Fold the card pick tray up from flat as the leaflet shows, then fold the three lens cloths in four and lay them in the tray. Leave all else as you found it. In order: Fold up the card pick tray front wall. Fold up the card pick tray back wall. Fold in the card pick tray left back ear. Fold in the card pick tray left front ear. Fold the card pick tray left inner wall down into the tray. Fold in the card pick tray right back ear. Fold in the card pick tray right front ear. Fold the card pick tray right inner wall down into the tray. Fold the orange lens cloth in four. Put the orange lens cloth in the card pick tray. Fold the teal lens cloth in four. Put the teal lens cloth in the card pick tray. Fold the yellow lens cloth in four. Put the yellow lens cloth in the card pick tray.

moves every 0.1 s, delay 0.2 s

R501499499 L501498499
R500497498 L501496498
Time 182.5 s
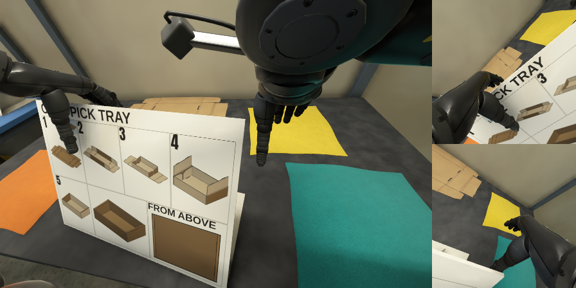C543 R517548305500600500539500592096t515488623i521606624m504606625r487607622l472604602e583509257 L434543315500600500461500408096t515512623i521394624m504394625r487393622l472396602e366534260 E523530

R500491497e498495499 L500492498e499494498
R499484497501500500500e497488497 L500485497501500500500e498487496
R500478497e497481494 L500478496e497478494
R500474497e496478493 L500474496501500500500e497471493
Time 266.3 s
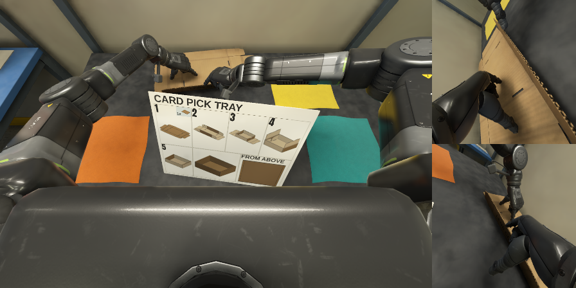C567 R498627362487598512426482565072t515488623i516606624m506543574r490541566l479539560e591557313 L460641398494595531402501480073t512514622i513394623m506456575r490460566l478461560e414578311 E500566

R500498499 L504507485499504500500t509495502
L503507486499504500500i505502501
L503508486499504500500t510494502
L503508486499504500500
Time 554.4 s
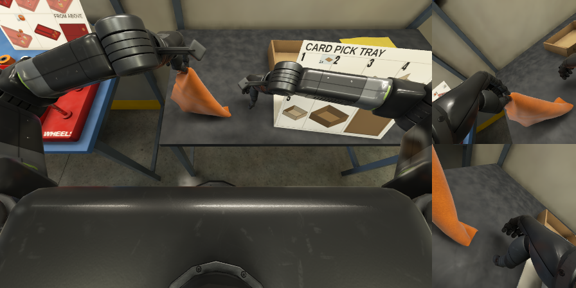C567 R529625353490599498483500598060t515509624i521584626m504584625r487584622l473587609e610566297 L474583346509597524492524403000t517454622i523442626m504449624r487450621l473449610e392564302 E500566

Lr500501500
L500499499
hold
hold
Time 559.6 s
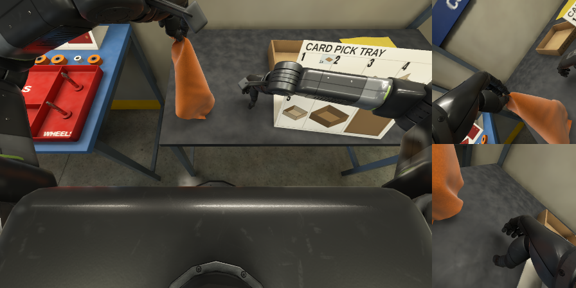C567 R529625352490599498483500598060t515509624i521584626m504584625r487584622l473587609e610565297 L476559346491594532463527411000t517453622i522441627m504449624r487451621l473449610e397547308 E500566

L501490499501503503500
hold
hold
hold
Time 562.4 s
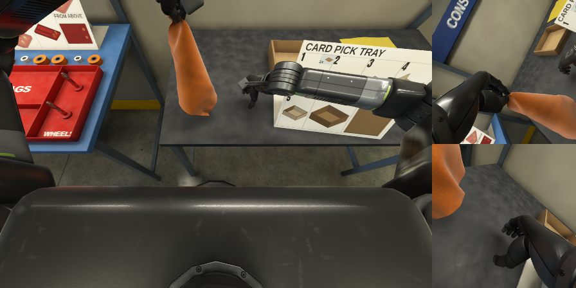C567 R529625353490599498483500598060t515509624i521584626m504584625r487584622l473587609e610566297 L477550346485592537452526416000t517453622i522441627m504449624r487451621l473449610e398541309 E500566

hold
hold
hold
hold
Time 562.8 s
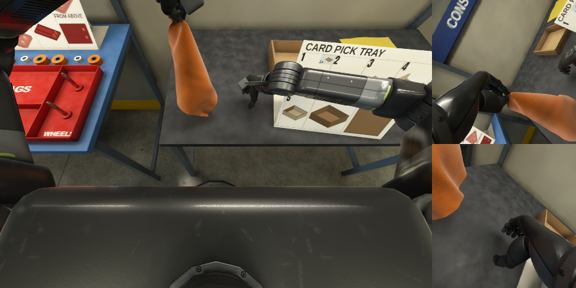C567 R529625353490599498483500598060t515509624i521584626m504584625r487584622l473587609e610566297 L477550346485592537452526416000t517453622i522441627m504449624r487451621l473449610e398541309 E500566

hold
hold
hold
hold
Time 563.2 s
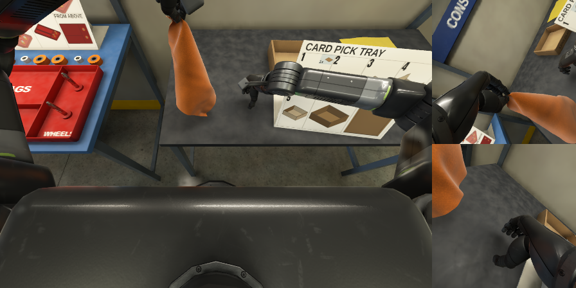C567 R529625353490599498483500598060t515509624i521584626m504584625r487584622l473587609e610566297 L477550346485592537452526416000t517453622i522441627m504449624r487451621l473449610e398541309 E500566

hold
hold
hold
hold
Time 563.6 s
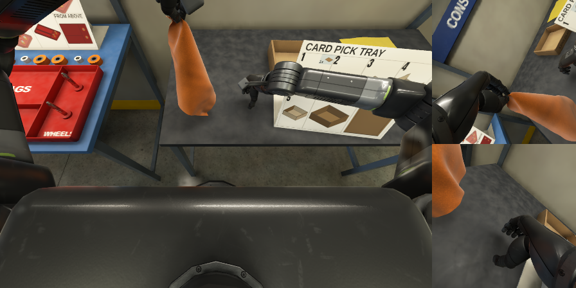C567 R529625353490599498483500598060t515509624i521584626m504584625r487584622l473587609e610566297 L477550346485592537452526416000t517453622i522441627m504449624r487451621l473449610e398541309 E500566

hold
hold
hold
hold
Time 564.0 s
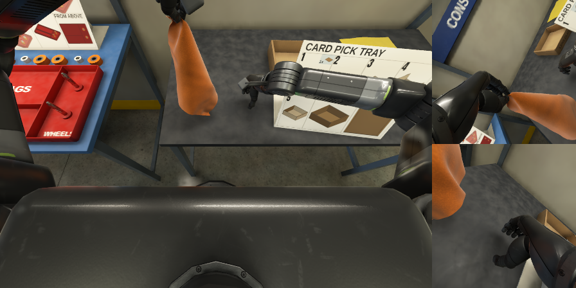C567 R529625353490599498483500598060t515509624i521584626m504584625r487584622l473587609e610566297 L477550346485592537452526416000t517453622i522441627m504449624r487451621l473449610e398541309 E500566

hold
hold
hold
R498496497500500504500 L498498498500507499500
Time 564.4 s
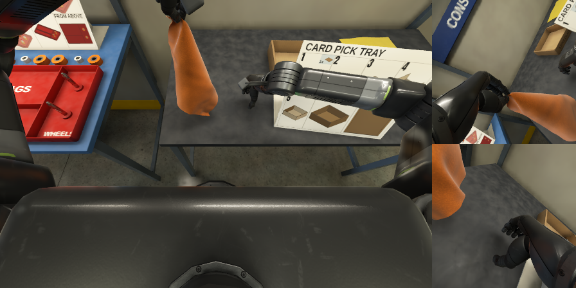C567 R529625353490599498483500598060t515509624i521584626m504584625r487584622l473587609e610566297 L477550346485592537452526416000t517453622i522441627m504449624r487451621l473449610e398541309 E500566

R497493495500500508500 L496498497499514498500
R496491494500500510500 L494498496498518498500
R496491494500499510500 L494498496498519498500
R495491495500499510500 L495498496499519498500
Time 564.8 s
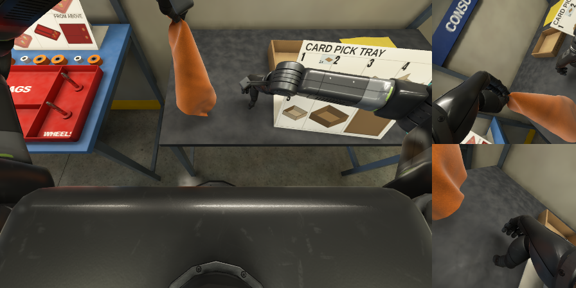C567 R529624352485599498483500598060t515509624i521584626m504584625r487584622l473587609e611566295 L477550346489592537446526420000t517453622i522441627m504449624r487451621l473449610e395542307 E500566

R497492495500499510500 L495497497499519498500
R496492495500499511500 L495497497499519498500
R497492494500500511500 L495498497498519498500
R496492494499500511500 L496498496498518498500
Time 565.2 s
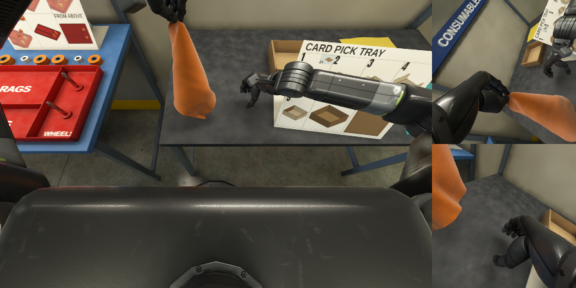C567 R527621350473596497482497598060t515509624i521584626m504584625r487584622l473587609e615566292 L475550345501593537428526436000t517453622i522441627m504449624r487451621l473449610e388547301 E500566

R496492494499500510500 L496498497498518498500
R496492495500499510500 L495497497499519498500
R496492495500499510500 L495498497499519498500t504468480
R496492495500499511500 L495497497499519498500
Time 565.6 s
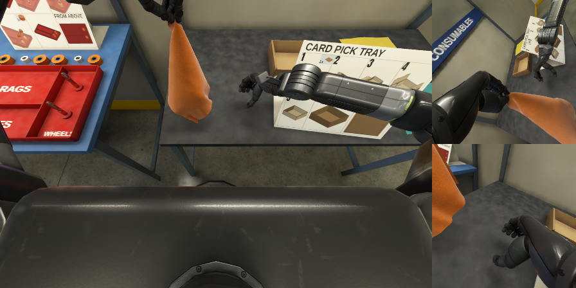C567 R525618348459591497482496598060t515509624i521584626m504584625r487584622l473587609e618567288 L474549344512594533415526455000t517453622i522441627m504449624r487451621l473449610e384550298 E500566

R496492494500499511500 L496498497498519498500
R497492494500500510500 L496498497498519498500
R496492495500500510500 L496498497499519499500e503504503
R496492495500500510500 L496498497499519499500
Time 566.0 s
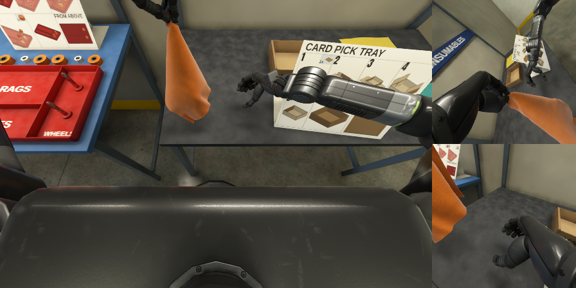C567 R523615347447585496481493598060t515509624i521584626m504584625r487584622l473587609e620567284 L473549343522594527407528477000t517452622i522440627m504449623r487451621l473449610e383554296 E500566

R496492495500499511500 L496498498499519499500
R496492495500499511500 L497498498498519498500
R496493495500499510500 L497498498498517498500
L498498498499511499500
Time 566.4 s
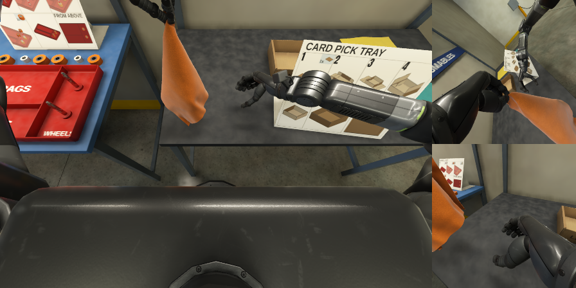C567 R521612345436577496482491598060t515509624i521584626m504584625r487584622l473587609e622568281 L471548342529594519405530501000t518452621i522440627m504449623r487451621l473449610e385556298 E500566

R499497497500500503500 L499498498500505500500
hold
hold
hold
